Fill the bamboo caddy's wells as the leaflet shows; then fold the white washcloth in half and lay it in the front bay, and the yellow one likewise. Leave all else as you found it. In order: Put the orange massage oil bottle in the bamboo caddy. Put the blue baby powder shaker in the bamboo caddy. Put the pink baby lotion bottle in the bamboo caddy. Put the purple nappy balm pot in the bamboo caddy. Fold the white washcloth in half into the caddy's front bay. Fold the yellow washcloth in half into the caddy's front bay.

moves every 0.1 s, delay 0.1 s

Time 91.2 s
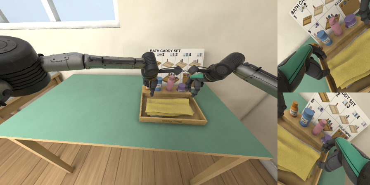C537 R568574349500600501499499600035t515522624i524572626m506572625r490541565l479539560e615548255 L516575353500600500483500401035t515478624i524428625m506428625r490460566l479461560e434515295 E505525

R497473478 L498473478e491486493
R498481485 L499480486
R499491493 L500491493
hold
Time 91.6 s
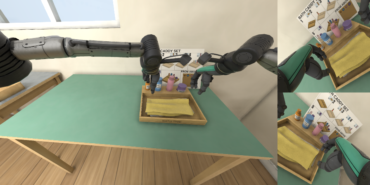C537 R567563339500600500498500600035t515522624i524572626m506572625r490540566l479539560e618544252 L515563344500600500483500401035t515478624i524428625m506428625r490460566l479461560e430509293 E505525

R500500500 L500500499
hold
hold
hold
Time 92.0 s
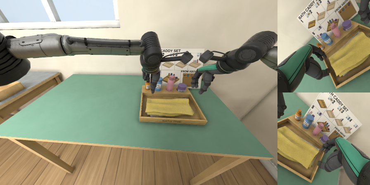C537 R567562339500600500498500600035t515522624i524572626m506572625r490540566l479539560e618544251 L515562343500600500483500401035t515478624i524428625m506428625r490460566l479461560e430508292 E505525

hold
hold
hold
hold
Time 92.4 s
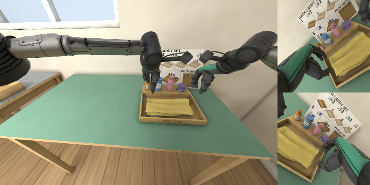C537 R567562339500600500498500600035t515522624i524572626m506572625r490540566l479539560e618544252 L515562343500600500483500401035t515478624i524428625m506428625r490460566l479461560e430508292 E505525

hold
hold
hold
hold
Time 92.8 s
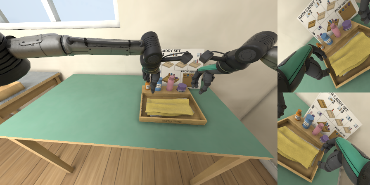C537 R567562339500600500498500600035t515522624i524572626m506572625r490540566l479539560e618544251 L515562343500600500483500401035t515478624i524428625m506428625r490460566l479461560e430508292 E505525

done
